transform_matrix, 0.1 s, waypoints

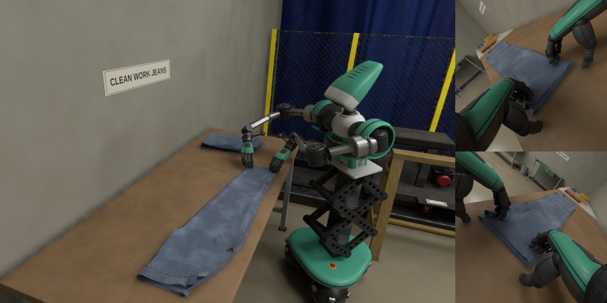R 502 -258 817, -8 12 -99, 37 93 8, 60, tips 15 9 124, 21 84 125, 4 84 125, -13 84 122, -28 85 109. L 380 -166 818, 14 -7 -99, -88 -46 -9, 58, tips 15 -11 124, 21 -83 126, 4 -84 126, -13 -84 122, -27 -85 109. Base. Camera 1185 1329 1620, -29 -87 -39, -95 30 4
right matrix: -0.927 0.366 -0.083 0.502 0.355 0.927 0.121 -0.258 0.121 0.083 -0.989 0.817; gripper: 0.060; thumb: 0.015 0.009 0.124; index: 0.021 0.084 0.125; middle: 0.004 0.084 0.125; ring: -0.013 0.084 0.122; little: -0.028 0.085 0.109
left matrix: 0.452 -0.881 0.142 0.380 -0.883 -0.464 -0.067 -0.166 0.125 -0.095 -0.988 0.818; gripper: 0.058; thumb: 0.015 -0.011 0.124; index: 0.021 -0.083 0.126; middle: 0.004 -0.084 0.126; ring: -0.013 -0.084 0.122; little: -0.027 -0.085 0.109
base: 0.000 0.000 0.000

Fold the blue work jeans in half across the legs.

right matrix: -0.926 0.366 -0.092 0.502 0.356 0.928 0.115 -0.255 0.128 0.073 -0.989 0.811; gripper: 0.038; thumb: 0.016 0.030 0.122; index: 0.021 0.074 0.124; middle: 0.004 0.079 0.124; ring: -0.013 0.079 0.122; little: -0.028 0.081 0.109
left matrix: 0.453 -0.881 0.134 0.384 -0.883 -0.464 -0.066 -0.165 0.120 -0.088 -0.989 0.811; gripper: 0.041; thumb: 0.016 -0.027 0.123; index: 0.021 -0.076 0.125; middle: 0.004 -0.079 0.125; ring: -0.013 -0.079 0.122; little: -0.027 -0.081 0.109
